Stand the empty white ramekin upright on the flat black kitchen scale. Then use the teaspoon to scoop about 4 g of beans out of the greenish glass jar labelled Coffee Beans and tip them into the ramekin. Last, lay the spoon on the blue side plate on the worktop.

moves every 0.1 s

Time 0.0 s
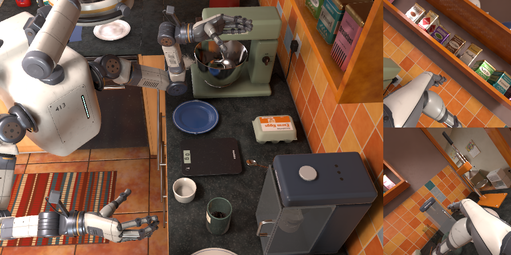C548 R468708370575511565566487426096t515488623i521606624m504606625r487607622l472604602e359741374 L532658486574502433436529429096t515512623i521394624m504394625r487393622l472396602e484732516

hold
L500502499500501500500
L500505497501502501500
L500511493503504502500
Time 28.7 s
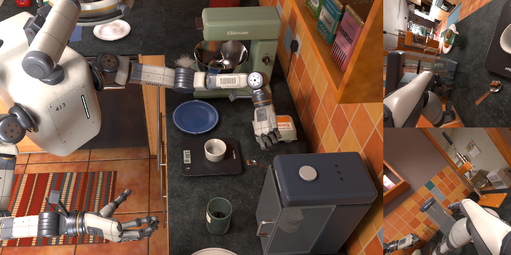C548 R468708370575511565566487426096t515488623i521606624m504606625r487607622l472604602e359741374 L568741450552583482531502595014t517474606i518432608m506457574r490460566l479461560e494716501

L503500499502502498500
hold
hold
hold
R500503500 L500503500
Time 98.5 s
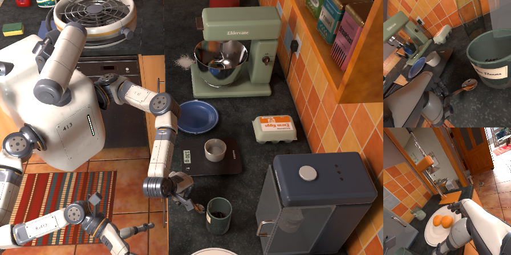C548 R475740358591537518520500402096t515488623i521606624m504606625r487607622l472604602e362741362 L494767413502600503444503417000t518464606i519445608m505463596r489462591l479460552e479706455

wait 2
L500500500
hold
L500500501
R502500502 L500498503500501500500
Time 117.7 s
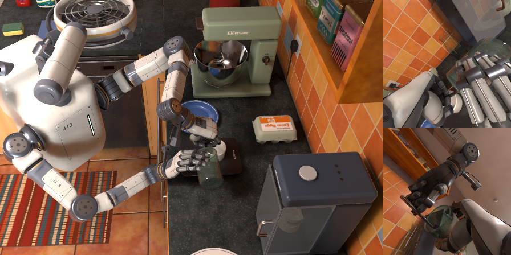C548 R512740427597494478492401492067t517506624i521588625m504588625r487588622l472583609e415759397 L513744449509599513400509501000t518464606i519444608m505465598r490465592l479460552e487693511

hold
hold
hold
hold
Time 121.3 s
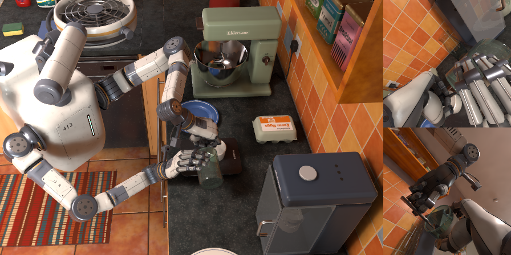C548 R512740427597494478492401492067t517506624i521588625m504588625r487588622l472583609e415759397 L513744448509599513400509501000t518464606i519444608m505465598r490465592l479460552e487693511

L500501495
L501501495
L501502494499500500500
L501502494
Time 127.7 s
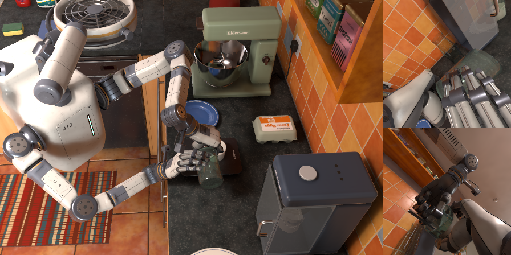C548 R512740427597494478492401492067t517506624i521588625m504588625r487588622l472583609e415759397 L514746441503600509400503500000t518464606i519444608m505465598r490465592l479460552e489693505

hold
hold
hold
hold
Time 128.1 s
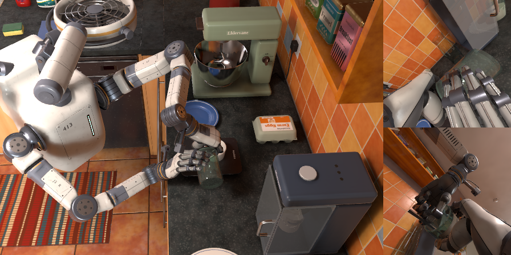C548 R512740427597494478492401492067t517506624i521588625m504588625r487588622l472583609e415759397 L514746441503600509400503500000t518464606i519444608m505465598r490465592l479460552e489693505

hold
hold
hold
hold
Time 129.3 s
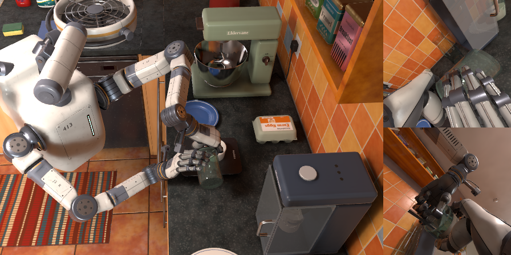C548 R512740427597494478492401492067t517506624i521588625m504588625r487588622l472583609e415759397 L514746441503600509400503500000t518464606i519444608m505465598r490465592l479460552e489693505

hold
hold
hold
hold
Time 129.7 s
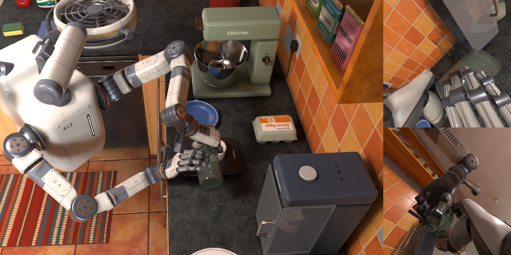C548 R512740427597494478492401492067t517506624i521588625m504588625r487588622l472583609e415759397 L514746441503600509400503500000t518464606i519444608m505465598r490465592l479460552e489693505

hold
hold
hold
hold
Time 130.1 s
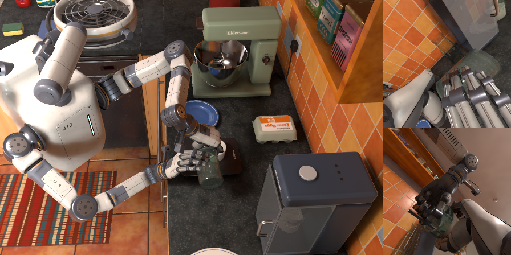C548 R512740427597494478492401492067t517506624i521588625m504588625r487588622l472583609e415759397 L514746441503600509400503500000t518464606i519444608m505465598r490465592l479460552e489693505

hold
hold
hold
hold
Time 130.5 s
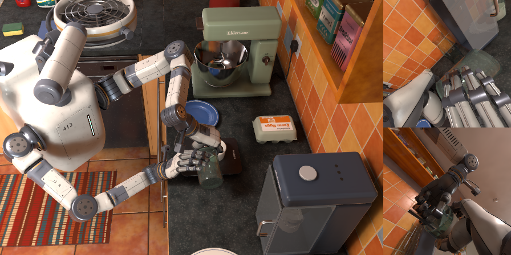C548 R512740427597494478492401492067t517506624i521588625m504588625r487588622l472583609e415759397 L514746441503600509400503500000t518464606i519444608m505465598r490465592l479460552e489693505

hold
hold
hold
hold
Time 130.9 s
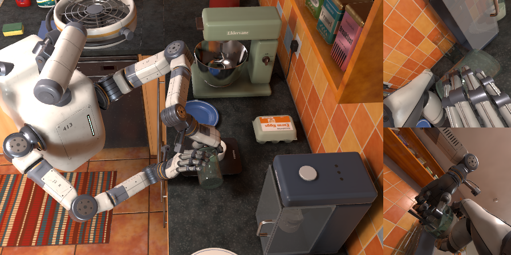C548 R512740427597494478492401492067t517506624i521588625m504588625r487588622l472583609e415759397 L514746441503600509400503500000t518464606i519444608m505465598r490465592l479460552e489693505

hold
hold
hold
hold
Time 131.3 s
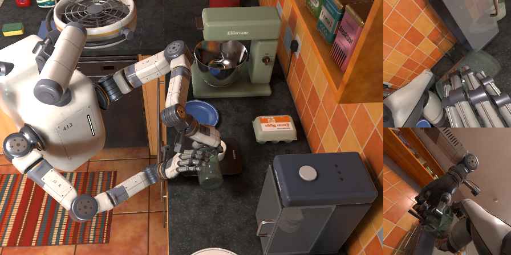C548 R512740427597494478492401492067t517506624i521588625m504588625r487588622l472583609e415759397 L514746441503600509400503500000t518464606i519444608m505465598r490465592l479460552e489693505

hold
hold
hold
hold
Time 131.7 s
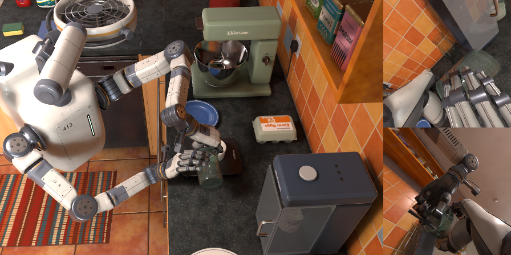C548 R512740427597494478492401492067t517506624i521588625m504588625r487588622l472583609e415759397 L514746441503600509400503500000t518464606i519444608m505465598r490465592l479460552e489693505

hold
hold
hold
hold
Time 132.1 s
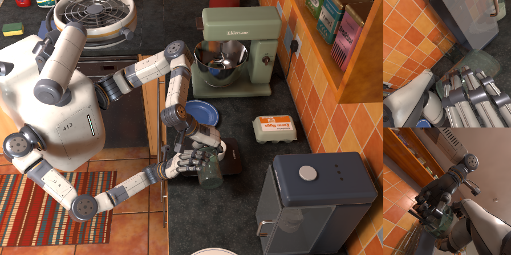C548 R512740427597494478492401492067t517506624i521588625m504588625r487588622l472583609e415759397 L514746441503600509400503500000t518464606i519444608m505465598r490465592l479460552e489693505

hold
hold
hold
hold
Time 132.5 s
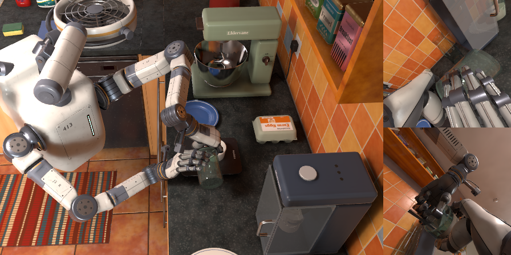C548 R512740427597494478492401492067t517506624i521588625m504588625r487588622l472583609e415759397 L514746441503600509400503500000t518464606i519444608m505465598r490465592l479460552e489693505

hold
hold
hold
hold
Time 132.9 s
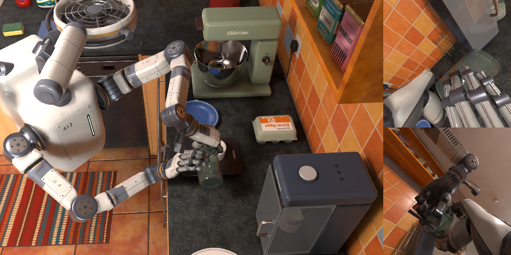C548 R512740427597494478492401492067t517506624i521588625m504588625r487588622l472583609e415759397 L514746441503600509400503500000t518464606i519444608m505465598r490465592l479460552e489693505

hold
hold
hold
hold
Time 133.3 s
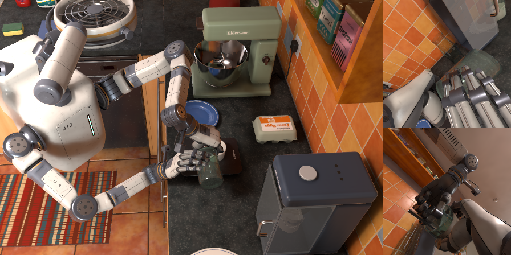C548 R512740427597494478492401492067t517506624i521588625m504588625r487588622l472583609e415759397 L514746441503600509400503500000t518464606i519444608m505465598r490465592l479460552e489693505

hold
hold
hold
hold
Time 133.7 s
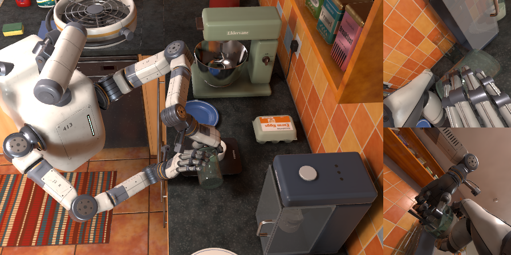C548 R512740427597494478492401492067t517506624i521588625m504588625r487588622l472583609e415759397 L514746441503600509400503500000t518464606i519444608m505465598r490465592l479460552e489693505

hold
hold
hold
hold
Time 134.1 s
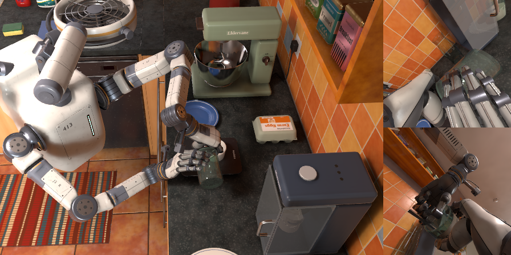C548 R512740427597494478492401492067t517506624i521588625m504588625r487588622l472583609e415759397 L514746441503600509400503500000t518464606i519444608m505465598r490465592l479460552e489693505

hold
hold
hold
hold
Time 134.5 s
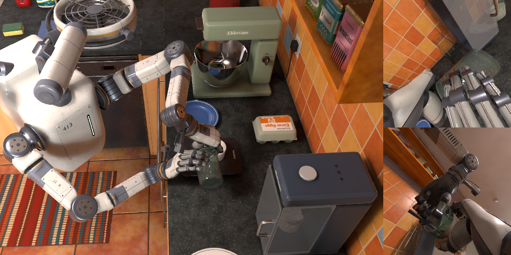C548 R512740427597494478492401492067t517506624i521588625m504588625r487588622l472583609e415759397 L514746441503600509400503500000t518464606i519444608m505465598r490465592l479460552e489693505

hold
hold
hold
hold
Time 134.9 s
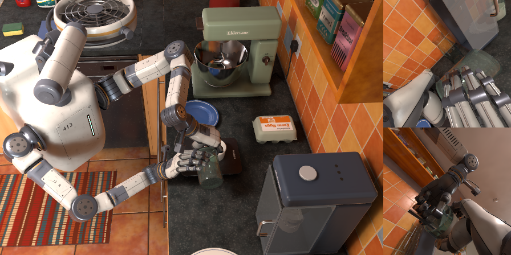C548 R512740427597494478492401492067t517506624i521588625m504588625r487588622l472583609e415759397 L514746441503600509400503500000t518464606i519444608m505465598r490465592l479460552e489693505

hold
hold
hold
hold
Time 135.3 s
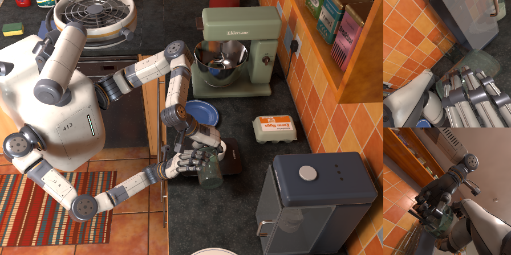C548 R512740427597494478492401492067t517506624i521588625m504588625r487588622l472583609e415759397 L514746441503600509400503500000t518464606i519444608m505465598r490465592l479460552e489693505

hold
hold
hold
hold
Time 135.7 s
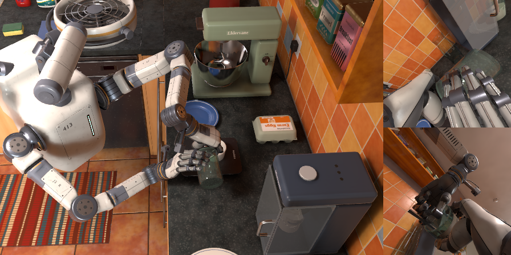C548 R512740427597494478492401492067t517506624i521588625m504588625r487588622l472583609e415759397 L514746441503600509400503500000t518464606i519444608m505465598r490465592l479460552e489693505

hold
hold
hold
hold
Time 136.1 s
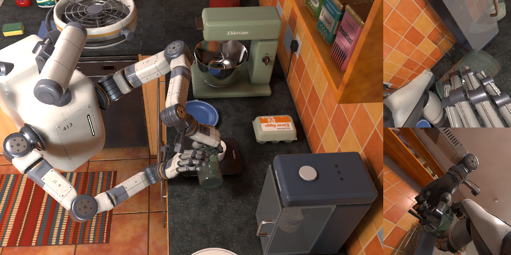C548 R512740427597494478492401492067t517506624i521588625m504588625r487588622l472583609e415759397 L514746441503600509400503500000t518464606i519444608m505465598r490465592l479460552e489693505

hold
hold
hold
hold
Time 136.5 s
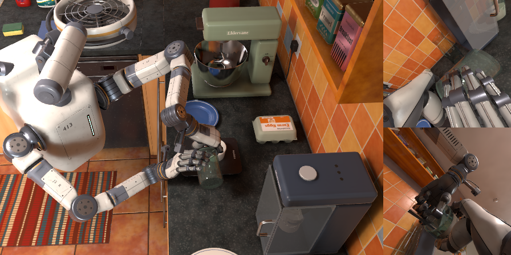C548 R512740427597494478492401492067t517506624i521588625m504588625r487588622l472583609e415759397 L514746441503600509400503500000t518464606i519444608m505465598r490465592l479460552e489693505

hold
hold
hold
hold
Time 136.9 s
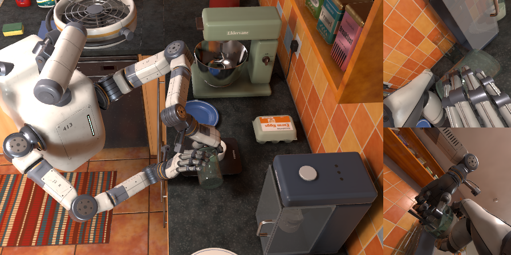C548 R512740427597494478492401492067t517506624i521588625m504588625r487588622l472583609e415759397 L514746441503600509400503500000t518464606i519444608m505465598r490465592l479460552e489693505

hold
hold
hold
hold
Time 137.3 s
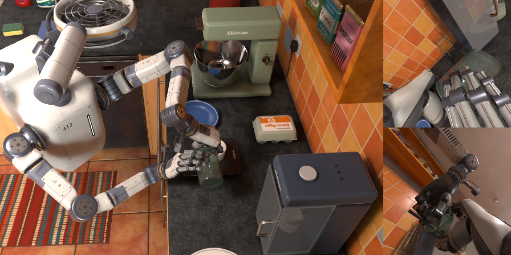C548 R512740427597494478492401492067t517506624i521588625m504588625r487588622l472583609e415759397 L514746441503600509400503500000t518464606i519444608m505465598r490465592l479460552e489693505

hold
hold
hold
hold
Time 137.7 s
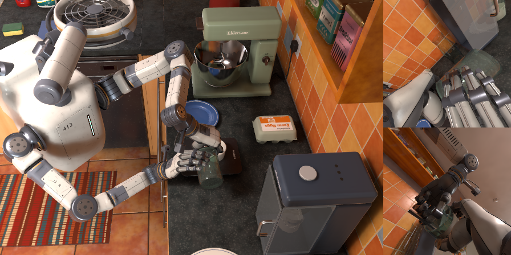C548 R512740427597494478492401492067t517506624i521588625m504588625r487588622l472583609e415759397 L514746441503600509400503500000t518464606i519444608m505465598r490465592l479460552e489693505

hold
hold
hold
hold
hold
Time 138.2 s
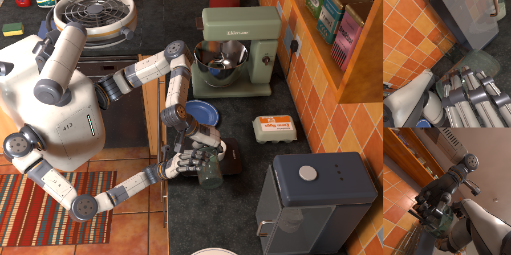C548 R512740427597494478492401492067t517506624i521588625m504588625r487588622l472583609e415759397 L514746441503600509400503500000t518464606i519444608m505465598r490465592l479460552e489693505

hold
hold
hold
hold
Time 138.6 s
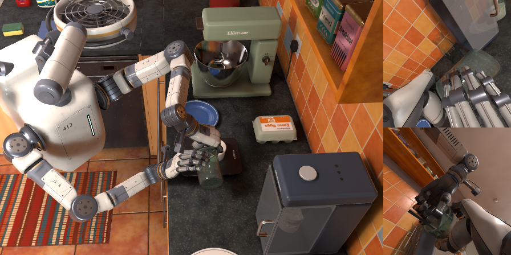C548 R512740427597494478492401492067t517506624i521588625m504588625r487588622l472583609e415759397 L514746441503600509400503500000t518464606i519444608m505465598r490465592l479460552e489693505

hold
hold
hold
hold
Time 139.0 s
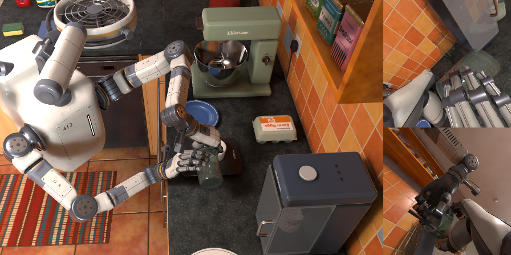C548 R512740427597494478492401492067t517506624i521588625m504588625r487588622l472583609e415759397 L514746441503600509400503500000t518464606i519444608m505465598r490465592l479460552e489693505

hold
hold
hold
hold
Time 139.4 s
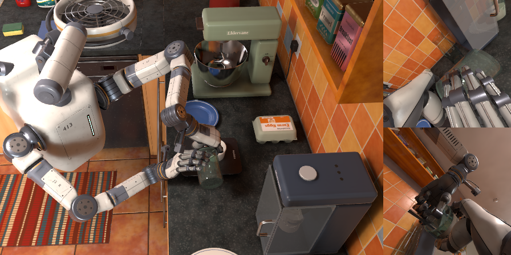C548 R512740427597494478492401492067t517506624i521588625m504588625r487588622l472583609e415759397 L514746441503600509400503500000t518464606i519444608m505465598r490465592l479460552e489693505

hold
hold
hold
hold
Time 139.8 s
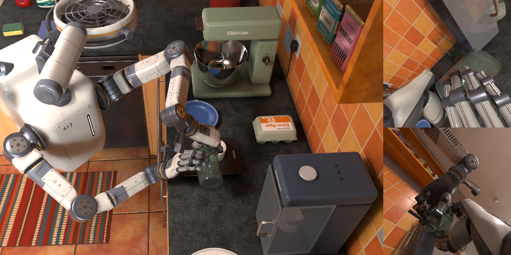C548 R512740427597494478492401492067t517506624i521588625m504588625r487588622l472583609e415759397 L514746441503600509400503500000t518464606i519444608m505465598r490465592l479460552e489693505

hold
hold
hold
hold
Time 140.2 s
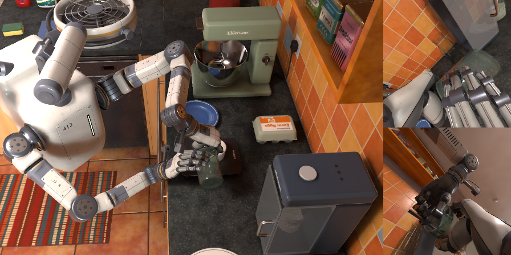C548 R512740427597494478492401492067t517506624i521588625m504588625r487588622l472583609e415759397 L514746441503600509400503500000t518464606i519444608m505465598r490465592l479460552e489693505

hold
hold
L499500500499499499500
L499500500497499498500e498497503
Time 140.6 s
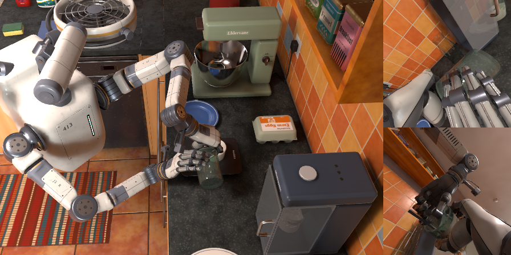C548 R512740427597494478492401492067t517506624i521588625m504588625r487588622l472583609e415759397 L514746441504600509400504500000t518464606i519444608m505465598r490465592l479460552e489693506

L499499500494498497500
L498499500492498497500
L499498500492499498500
L500497500494499499500
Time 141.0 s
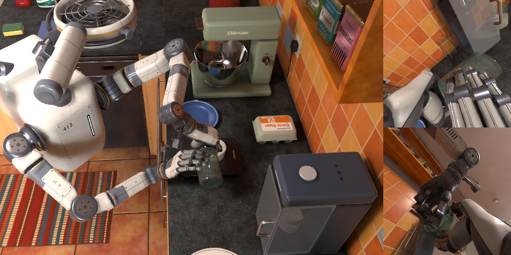C548 R512740427597494478492401492067t517506624i521588625m504588625r487588622l472583609e415759397 L514745441508600500400508497000t518464606i519444608m505465598r490465592l479460552e488694509

L499497501495499499500
L499496503496500499500
L499496507498501500500
L499496511
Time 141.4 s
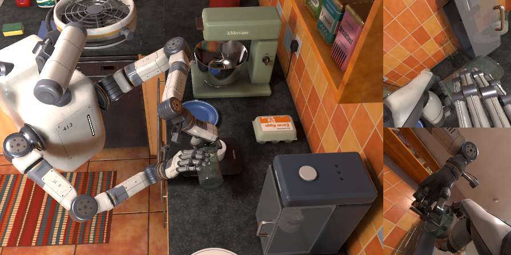C548 R512740427597494478492401492067t517506624i521588625m504588625r487588622l472583609e415759397 L514744442509599493400509496000t518464606i519444608m505465598r490465592l479460552e488695513

L498496513500501501500
L498496514
L499497515501501500500
L499497514501502500500
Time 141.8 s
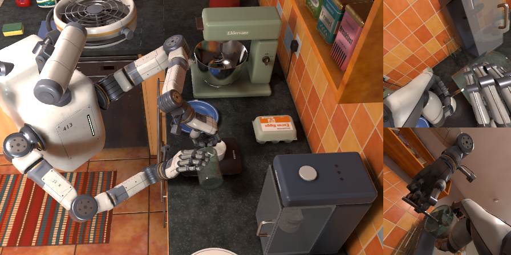C548 R512740427597494478492401492067t517506624i521588625m504588625r487588622l472583609e415759397 L513742448508599493400508498000t518464606i519444608m505465598r490465592l479460552e486697520

L499497510
L499498506
L499499503501500500500
hold
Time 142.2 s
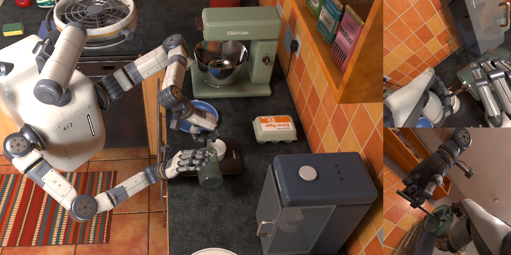C548 R512740427597494478492401492067t517506624i521588625m504588625r487588622l472583609e415759397 L513741451508599493400508499000t518464606i519444608m505465598r490465592l479460552e486699523

hold
hold
hold
R503500481
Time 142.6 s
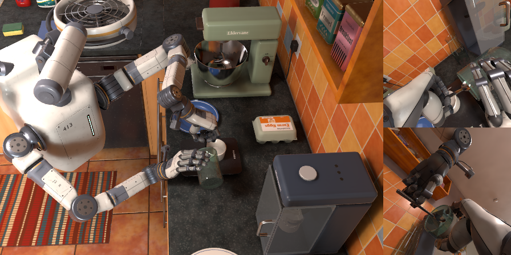C548 R512740427597494478492401492067t517506624i521588625m504588625r487588622l472583609e415759397 L513741451508600494400508499000t518464606i519444608m505465598r490465592l479460552e486698523

R505500468
R501499491
R496499521
R499499508
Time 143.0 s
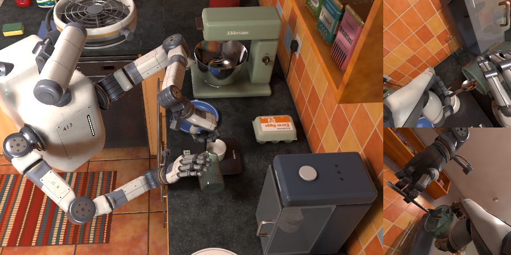C548 R512740425597494478492401492066t517506624i521588625m504588625r487588622l472583609e415759395 L513741451508600494400508499000t518464606i519444608m505465598r490465592l479460552e486698523

R503500479 L500500500
R501500492
R496499524
R496499527
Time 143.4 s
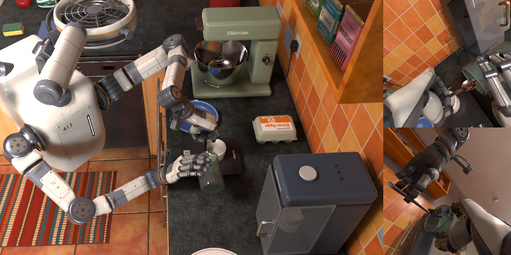C548 R512740425597494478492401492066t517506624i521588625m504588625r487588622l472583609e415760396 L513741451508600494400508499000t518464606i519444608m505465598r490465592l479460552e486698523

R498500510
hold
hold
hold
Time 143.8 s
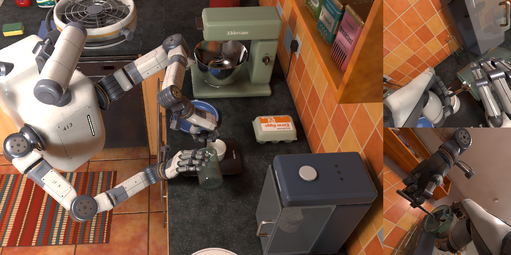C548 R512740427597494478492401492066t517506624i521588625m504588625r487588622l472583609e415760397 L513741451508600494400508499000t518464606i519444608m505465598r490465592l479460552e486698523

hold
hold
R500499500
L500500500501500500500
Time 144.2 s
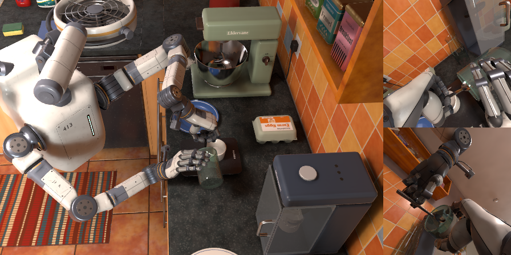C548 R512740427597494478492401492066t517506624i521588625m504588625r487588622l472583609e415760397 L513741451508600494400508499000t518464606i519444608m505465598r490465592l479460552e486698523

L500499500504500499500
L500498499508500499500
L500497497513500500500
L500496496516501500500
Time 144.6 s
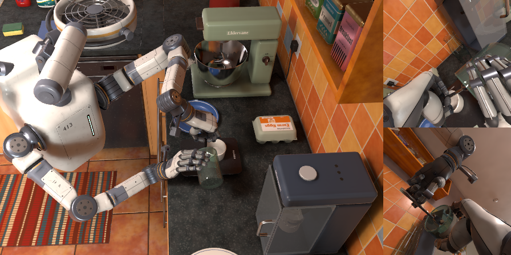C548 R512740427597494478492401492066t517506624i521588625m504588625r487588622l472583609e415760397 L513741451508599506400508500000t518464606i519444608m505465598r490465592l479460552e486695517

L500496496517501499500e499482471
L500497495517500499500
L500498492515500500500
L501502491511500501500
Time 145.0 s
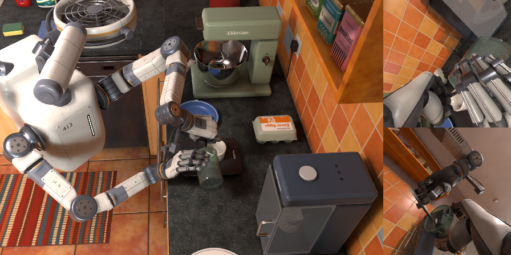C548 R512740427597494478492401492066t517506624i521588625m504588625r487588622l472583609e415760397 L513739449509594532400508503000t518464606i519444608m505465598r490465592l479460552e486688504

L502504490506499502500
L502505490501499502500
L502506490496499502500
L501506491493499501500
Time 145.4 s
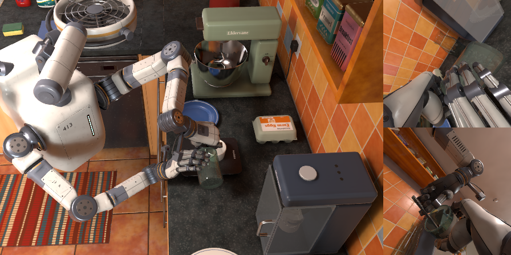C548 R512740427597494478492401492066t517506624i521588625m504588625r487588622l472583609e415760397 L514742445505595532400505501000t518464606i519444608m505465598r490465592l479460552e487688498

L501507493490500501500
L501507494488500501500
L501507496487499500500
L500506497486499498500
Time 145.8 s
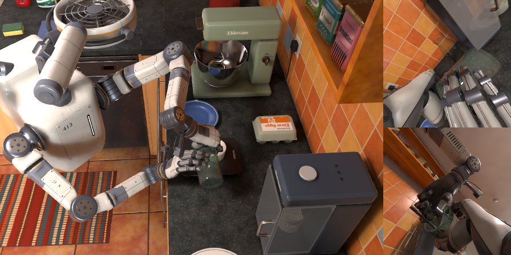C548 R512740427597494478492401492066t517506624i521588625m504588625r487588622l472583609e415760397 L514745442505599515400505500000t518464606i519444608m505465598r490465592l479460552e488692502

L499504499486498497500
L498501500487498497500
L499499501488499498500
L499498504490499499500
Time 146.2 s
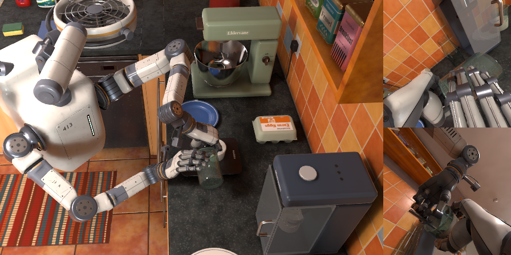C548 R512740427597494478492401492066t517506624i521588625m504588625r487588622l472583609e415760397 L514745441509600495400508496000t518464606i519444608m505465598r490465592l479460552e489695510

L499498508493500500500
L499498512496501500500e496504519
L498498515
L497498516500502501500
